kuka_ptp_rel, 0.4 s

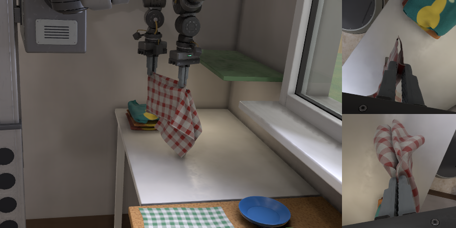R joints 101 13 -111 102 -69 6 70, 498 -98 1027, 1 0 -100, -95 -32 -1, 2. L joints 101 11 -110 114 -68 2 120, 439 78 1027, 1 -2 -100, 95 31 1, 10. Torso joints 847. Base. Camera -91 -1375 1386, 38 87 -32, 93 -37 8

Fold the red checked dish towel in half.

R: PTP_REL {A1 4.88, A2 -1.56, A3 0.12, A4 2.34, A5 0.45, A6 2.84, A7 13.92}
R: GRIP(0.5)
L: PTP_REL {A1 4.81, A2 2.32, A3 -0.38, A4 -2.59, A5 -0.78, A6 5.02, A7 -14.80}
L: GRIP(5.0)
SET_torso({t1 1.5})
